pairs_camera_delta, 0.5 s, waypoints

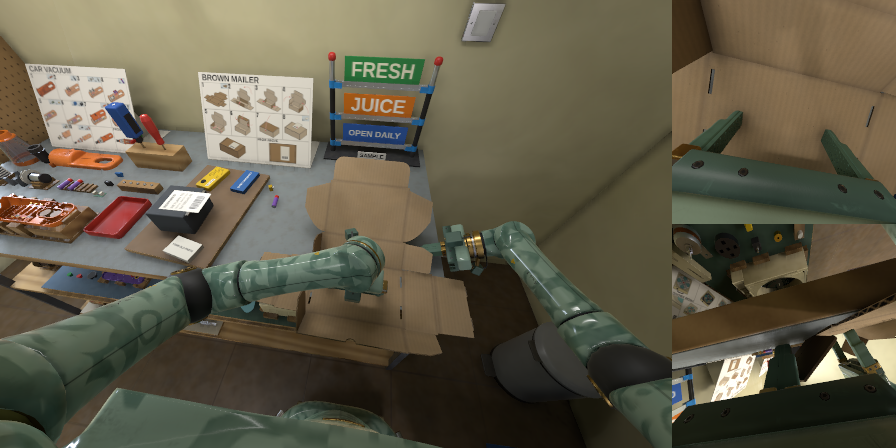R 220 76 635, -88 18 44, -17 75 -64, 0. L 44 156 573, 4 43 90, 98 13 -11, 110. Base. Head 8 50. Camera 1336, 0 -64 -77

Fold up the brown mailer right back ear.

R: position x=+0 y=+0 z=+1 rotation rx=+0.0 ry=+0.1 rz=-0.1 | L: position x=+0 y=+5 z=+5 rotation rx=-0.5 ry=-0.2 rz=+0.1 grip=+1 | base forward=+0 left=+0 turn_left=+0.0
